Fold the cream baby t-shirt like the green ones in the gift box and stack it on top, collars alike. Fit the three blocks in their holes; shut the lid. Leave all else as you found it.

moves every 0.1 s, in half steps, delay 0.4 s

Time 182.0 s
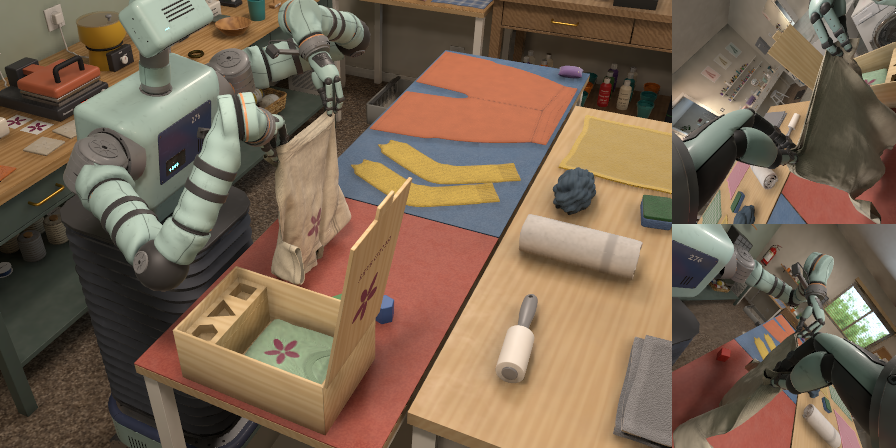C536 R466671543510597524538474589000t512534605i518539605m503539606e419693492 L491670587511598482448521583000t512467605i518456606m503459604e503665674

R505514497e506514508 L503518501
R507516496498498501500 L504520500503498501500
R508518498498498501500 L504522500
R511518499498498501500 L507524501503496501500e504524495
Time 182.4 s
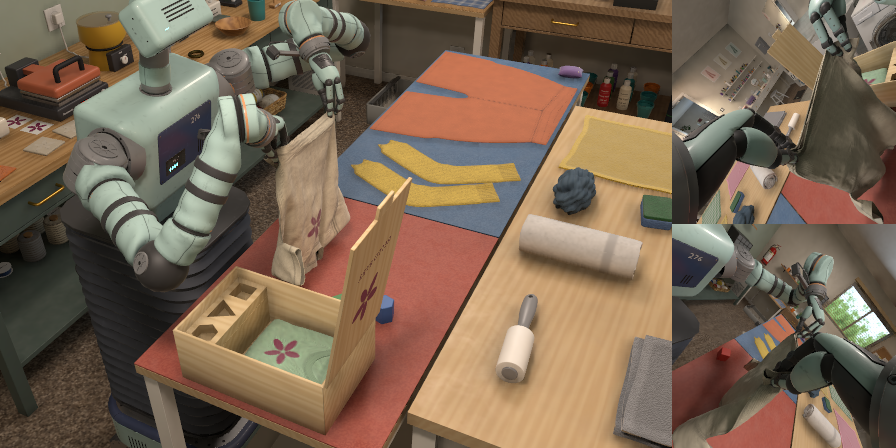C536 R467672543510597523537475589000t512534605i518539605m503539606e419694492 L492672587511598483448520583000t512467605i518456606m503459604e503666675

R511518499498498501500 L508524503
R512520501496498500500 L508524503503496501500
R513520504495498498500 L512522505503496501500
R516520510 L516520510501494502500
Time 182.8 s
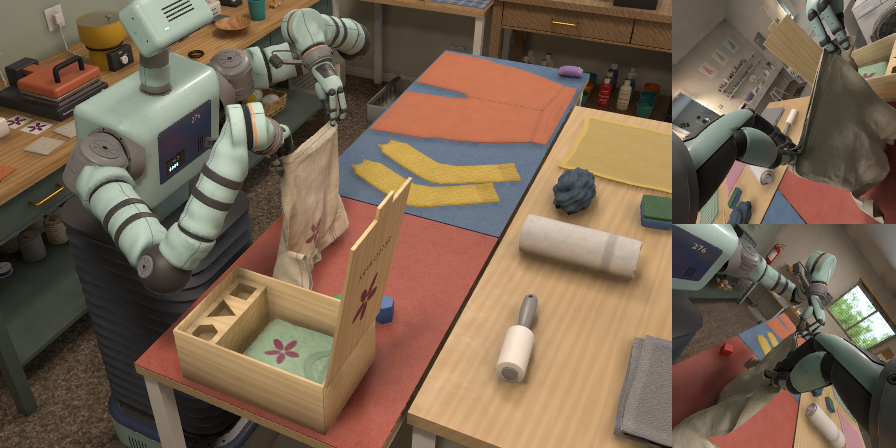C536 R470677542508597522536476590000t512534605i518539605m503539606e420697493 L493677587510598485446518582000t512467605i518456606m503459604e504669675

R519520515496500497500 L520520517501494502500
R522518520495498498500 L523520522503494501500
R524518524495498498500e525516526 L525518523503492501500
R525518526495500496500 L526518525503492501500
